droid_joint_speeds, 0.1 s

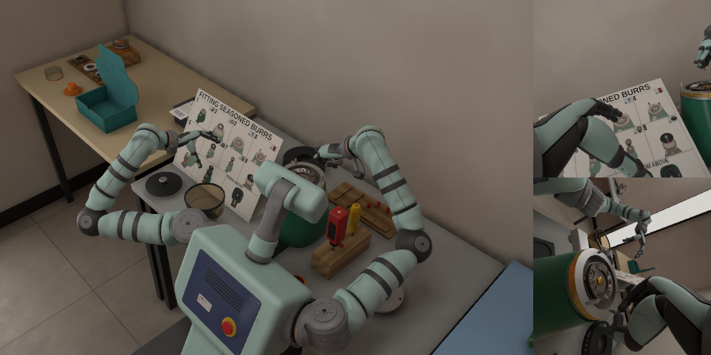R joints 124 36 -41 83 136 -92 -14, 532 100 249, 28 30 -91, -47 87 15, 0, tips 15 29 90, 16 46 92, 6 37 57. L joints -40 54 113 132 148 -76 50, 331 401 228, 42 -46 -79, -91 -21 -36, 81, tips 13 10 103, 18 -89 104, 3 -89 105. Torso joints 31. Base. Camera -394 -603 1193, 53 54 -66, 72 -69 1

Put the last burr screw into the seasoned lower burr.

[-0.10, -0.01, 0.20, 0.54, -0.21, 0.12, -0.31, 1.00, 0.000, 0.000, 0.000, 0.000, 0.000, 0.000, 0.000, 0.000, 0.000, 0.00, 0.00, 0.00, 0.00, 0.00, 0.00, 0.00, 0.00, 0.000, 0.000, 0.000, 0.000, 0.000, 0.000, 0.000, 0.000, 0.000, 0.000, 0.000, 0.000, 0.00]
